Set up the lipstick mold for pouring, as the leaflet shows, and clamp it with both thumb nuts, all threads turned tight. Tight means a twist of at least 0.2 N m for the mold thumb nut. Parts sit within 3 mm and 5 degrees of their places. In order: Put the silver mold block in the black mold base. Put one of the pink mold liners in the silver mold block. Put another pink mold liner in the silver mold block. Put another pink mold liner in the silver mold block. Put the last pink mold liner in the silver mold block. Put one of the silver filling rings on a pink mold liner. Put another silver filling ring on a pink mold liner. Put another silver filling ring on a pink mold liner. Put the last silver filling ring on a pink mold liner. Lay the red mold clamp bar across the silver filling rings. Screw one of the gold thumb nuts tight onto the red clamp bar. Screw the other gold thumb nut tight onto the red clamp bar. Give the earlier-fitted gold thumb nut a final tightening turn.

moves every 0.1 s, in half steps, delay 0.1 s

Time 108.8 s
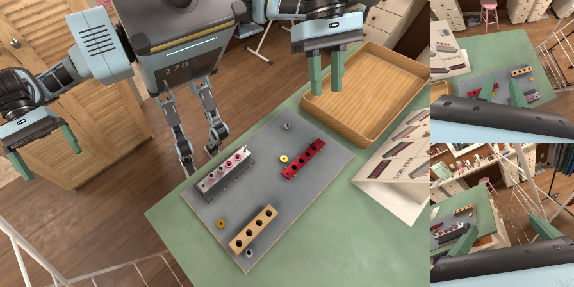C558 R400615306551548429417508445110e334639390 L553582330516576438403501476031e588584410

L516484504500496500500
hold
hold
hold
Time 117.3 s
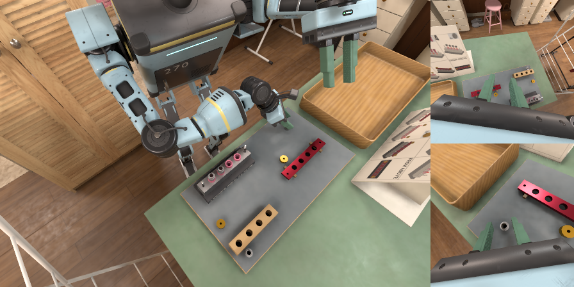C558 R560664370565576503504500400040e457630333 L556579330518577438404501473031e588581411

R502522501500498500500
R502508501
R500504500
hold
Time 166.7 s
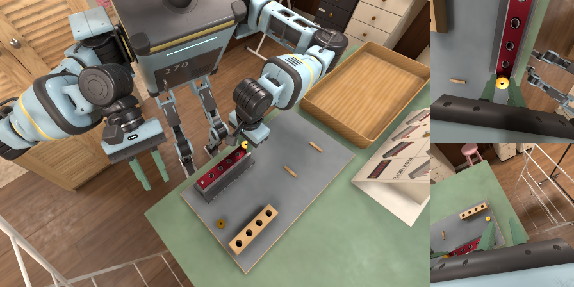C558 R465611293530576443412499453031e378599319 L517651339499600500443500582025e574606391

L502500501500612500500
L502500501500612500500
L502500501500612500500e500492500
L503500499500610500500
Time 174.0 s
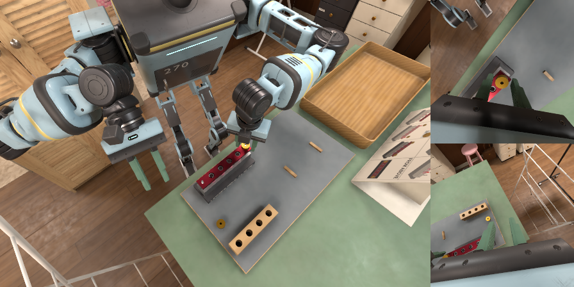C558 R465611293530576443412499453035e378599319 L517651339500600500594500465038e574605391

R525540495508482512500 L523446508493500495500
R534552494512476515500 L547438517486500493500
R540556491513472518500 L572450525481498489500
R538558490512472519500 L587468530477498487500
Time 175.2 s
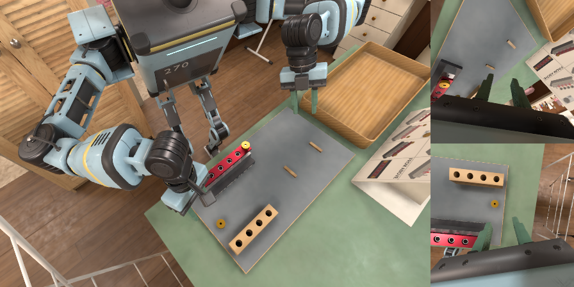C558 R486645287519596481453492412044e402609313 L561628355523588458589464474038e601595433

R535560492514472520500 L545488517488500493500
R534554489513472518500 L526492510493500495500
R529550490511474517500 L511496504
R524542492510478514500
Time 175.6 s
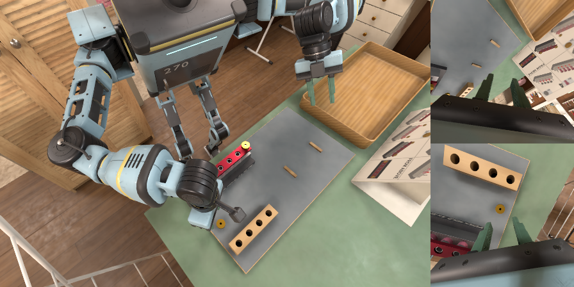C558 R493657285508600494474497404044e417612314 L572624359528581449587456478038e604597446

R517528495505486508500
R510516497502492505500
hold
L500500500
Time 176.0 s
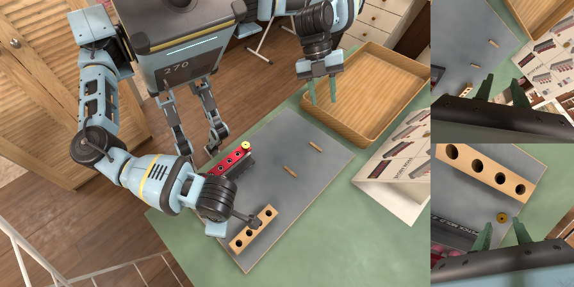C558 R497664284501600500486500401044e427613315 L572624359528581449587456478038e604597446

R501500498
hold
R500500500
hold
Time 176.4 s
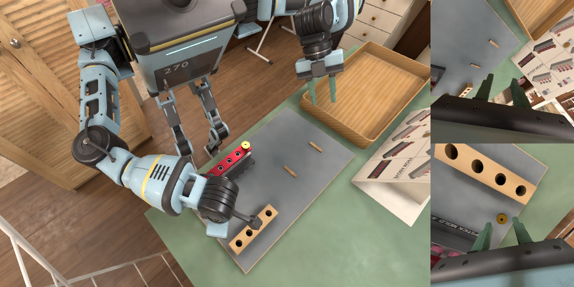C558 R498664284501600500486500401044e427613315 L572624359528581449587456478038e604597446

hold
hold
R500512500
R499524502
R499532502
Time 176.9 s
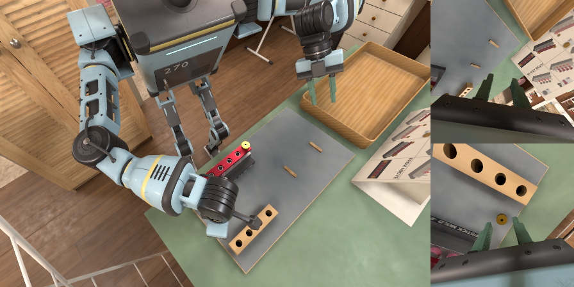C558 R497667284501600500486500401044e427615315 L572624359528581449587456478038e604597446

R500530500500498500500
R500524500
R499514502
R500506500
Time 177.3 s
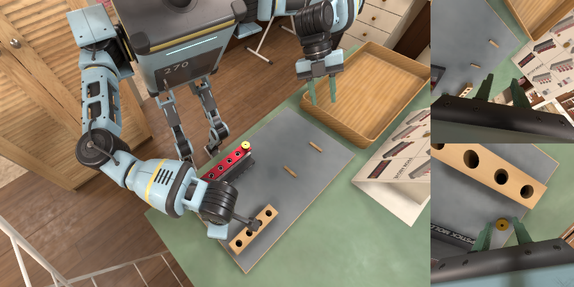C558 R497672284500600500487500401044e427617316 L572624359528581449587456478038e604597446

R500502500
hold
R500500500500500500460
R500500500500500500460
R500500500500500500460
hold
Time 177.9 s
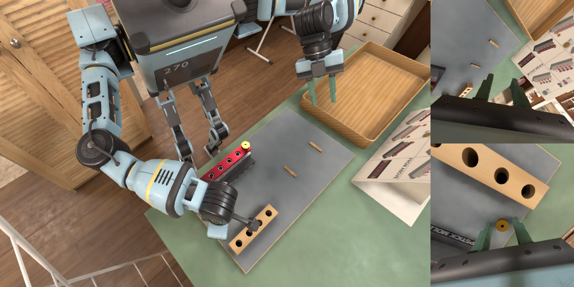C558 R497672284500600500487500401044e427617316 L572624359528581449587456478038e604597446

hold
R500500500500500500463
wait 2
R500496500
R499478502500498500500
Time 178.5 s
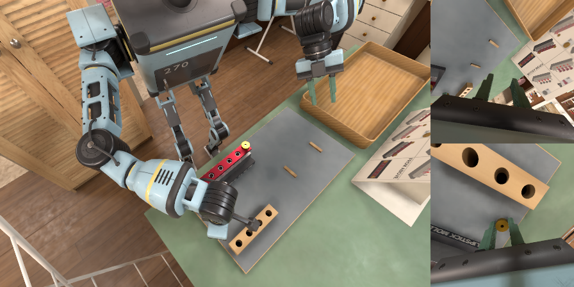C558 R497672284500600500487500401026e427617316 L572624359528581449587456478038e604597446

R495456507500494500500
R489446519500480500500
R484446532500468500500
R480450537502462501500
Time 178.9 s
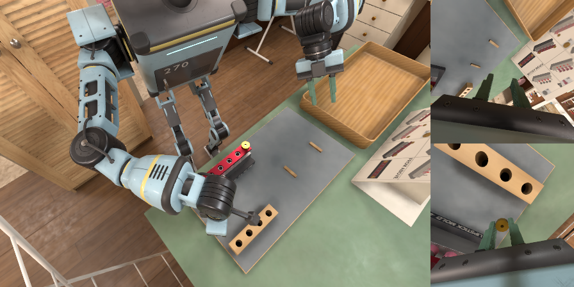C558 R496665286501600500494500400026e425614315 L572624359528581449587456478038e604597446

R480456537502462501500
R480458537502462501500
R479458539502462501500
R481458540502462501500
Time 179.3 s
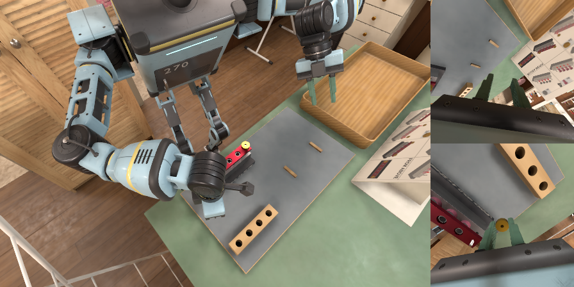C558 R492654294501600500522500402026e418610313 L572624359528581449587456478038e604597446

R480458537500462500500
R480458537500460500500
R480464537502462501500
R482482536502466501500
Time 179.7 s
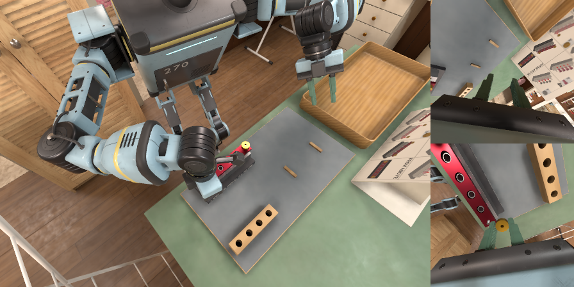C558 R488645303501600500550499413026e413606313 L572624359528581449587456478038e604597446

R484502530500470500500
R491518518500482500500
R495522507
R497514501502498501500
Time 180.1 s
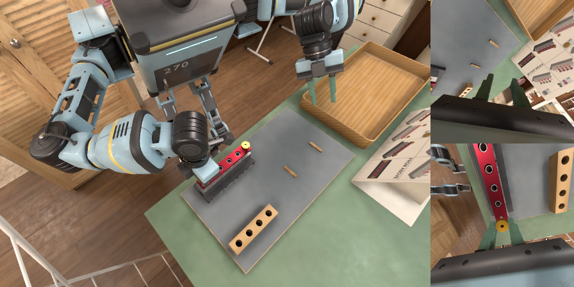C558 R485644309501600500567499426026e409606313 L572624359528581449587456478038e604597446

R500504500
hold
hold
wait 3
R502506501500502500500
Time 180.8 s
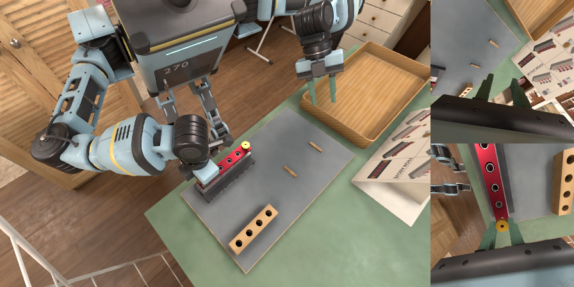C558 R484646309501600501567500426026e409607313 L572624359528581449587456478038e604597446

R502512501498502499500
R502514501
R500512500
R500510500
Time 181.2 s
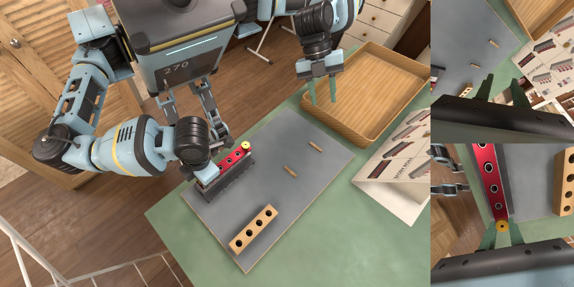C558 R485649309501600500567499425026e409608313 L572624359528581449587456478038e604597446

R500510500
Re498496499
hold
hold
